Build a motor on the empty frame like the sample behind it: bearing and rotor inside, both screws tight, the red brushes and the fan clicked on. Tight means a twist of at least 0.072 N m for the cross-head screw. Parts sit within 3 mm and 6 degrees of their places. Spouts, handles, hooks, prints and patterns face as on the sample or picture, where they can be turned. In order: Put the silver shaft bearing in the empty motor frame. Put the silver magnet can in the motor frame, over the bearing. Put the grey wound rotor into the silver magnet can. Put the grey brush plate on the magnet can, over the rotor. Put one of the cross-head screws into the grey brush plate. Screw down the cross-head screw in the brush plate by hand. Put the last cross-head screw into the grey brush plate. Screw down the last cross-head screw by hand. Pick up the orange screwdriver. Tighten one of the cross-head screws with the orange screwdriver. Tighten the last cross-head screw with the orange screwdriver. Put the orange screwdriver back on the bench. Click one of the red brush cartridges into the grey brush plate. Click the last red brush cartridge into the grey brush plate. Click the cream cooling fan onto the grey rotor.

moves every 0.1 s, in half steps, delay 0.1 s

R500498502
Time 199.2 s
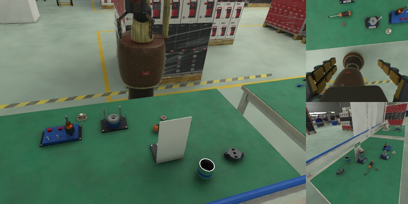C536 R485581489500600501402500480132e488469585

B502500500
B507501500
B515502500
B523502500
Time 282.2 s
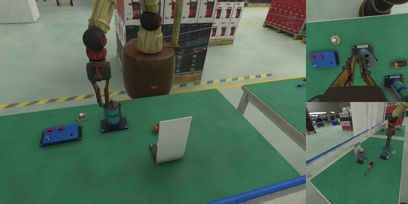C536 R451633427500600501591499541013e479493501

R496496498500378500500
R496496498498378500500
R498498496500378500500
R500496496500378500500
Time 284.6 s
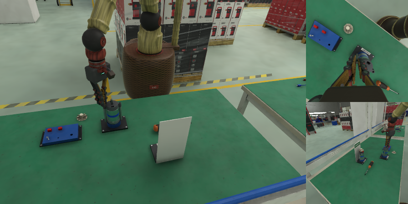C536 R451633427500600500578500563007e479493501

R508496505500622500506
R508496505500614500500
R506496502500576500500
hold
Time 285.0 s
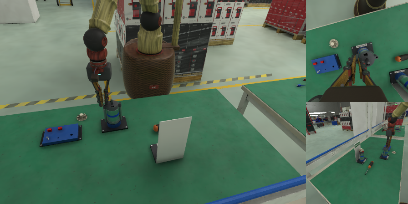C536 R452633427500600501600500494013e480493501

hold
hold
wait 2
R500494502498456500500
R498494502500412500500
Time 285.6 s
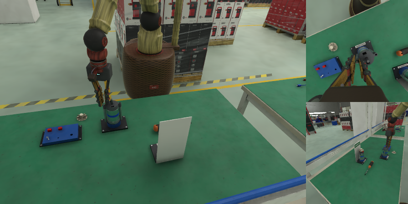C536 R452633427500600501600500492013e480493501

R496494502500386500500
R494496500500384500500
R494496498500384500500
R496498498500386500500
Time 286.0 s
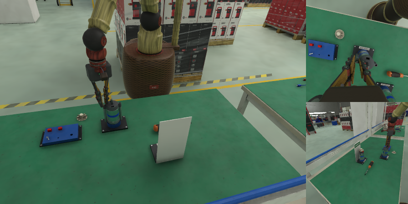C536 R451633427500600500576500565013e479493500

R500498498500386500500
R500496498500384500500
R500496496500384500500
R502496496500384500500
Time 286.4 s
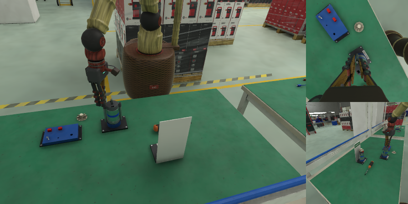C536 R450633426500600500507500600013e479494500

R504498498500384500500
R504496498500384500500
R506496498500384500500
R506496498500384500487
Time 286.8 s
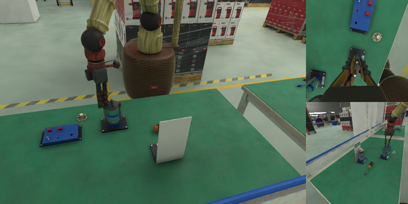C536 R451633425500600500434500575013e479494499

R506498498500384500500
R506498500500392502500
R506496500500430502500
R504494502500478500500
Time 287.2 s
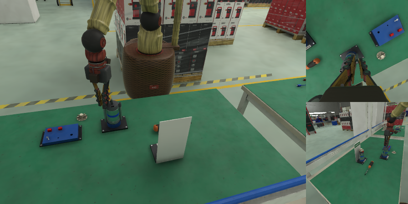C536 R452633424500600500400500508008e480494499

R500494504500538500500
R498494504498586500500
R496494506498612500500
R498494506500616500500
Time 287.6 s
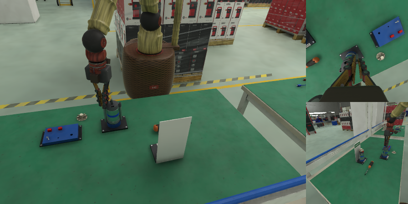C536 R451633424500600500408500540008e479494499

R497494508500614500500
R499494508500614500500
R499494508500616500500
R501494508500616500500
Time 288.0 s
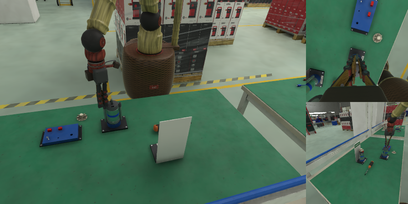C536 R450633425500600500464500593007e479494500

R501494508500616500500
R503496508498616500500
R505496508498616500500
R505496508500616500500
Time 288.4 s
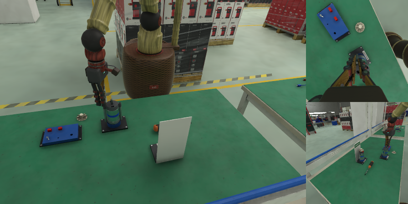C536 R450633426500600500542500591007e479493500

R508496507500616498500
R508496505500616500510
R508496505500616500506
R508496503500608500500
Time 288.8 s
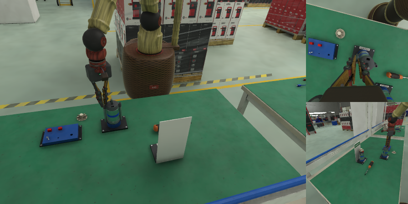C536 R451633427500600500591500542007e480493501

R506496502498570500500
R504496502498530500500
hold
hold
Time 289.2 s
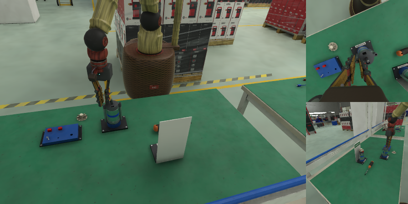C536 R452633427500600500600500491014e480493501

hold
hold
R502474502
R502448504
R500416502500498500500
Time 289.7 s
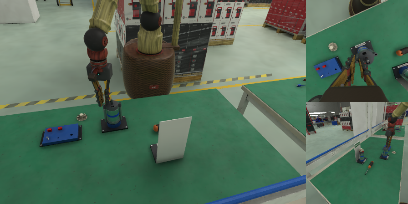C536 R452631427500600500600500492014e481491503

R498400504500496500500
R488388495500482500500
R477392490502464500505
R459422483502440500500
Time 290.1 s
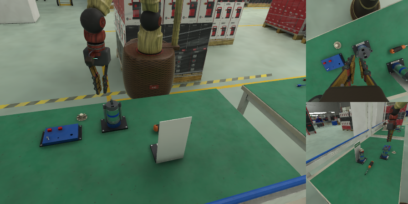C536 R451611427500600499600500500014e483484511

R446456476502420500500
R438494471502410500500
R438516471500408500500
R438536473500408500500
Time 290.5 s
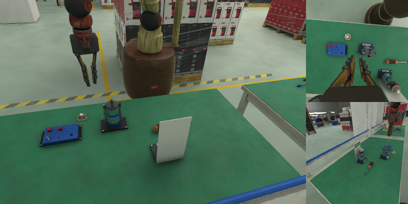C536 R441603422500600500590500544015e479486508

R440542475500408500500
R440550475500408502500
R440552473498408502500
R438554473498408502500
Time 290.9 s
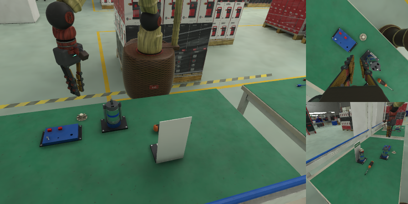C536 R427614415500600501539499592019e469496497

R438552471498408500500
R438552473500408502500
R440552473500408502500
R440552473498408502500
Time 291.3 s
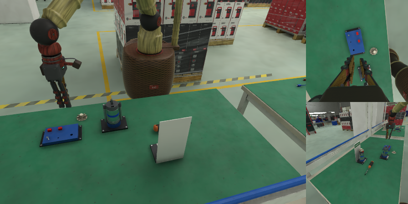C536 R414625409500600501476499597019e460507489

R440552473498408500500
R440554473498408502500
R440558473498412502500
R446570476498422502500
